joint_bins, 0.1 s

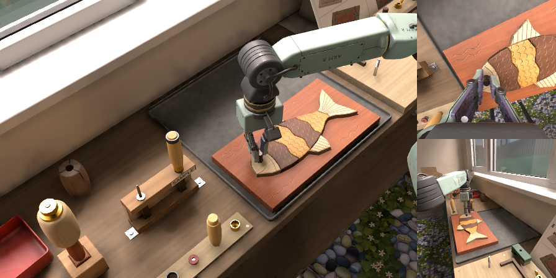R joints 32 101 -82 121 -76 91 -91, 577 202 70, -1 0 -100, 2 -100 0, 13. Torso joints 548. Base. Camera -25 446 876, 63 -14 -76, -29 -95 -7

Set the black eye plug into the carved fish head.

128 128 127 128 127 127 128 17 128 128 128 128
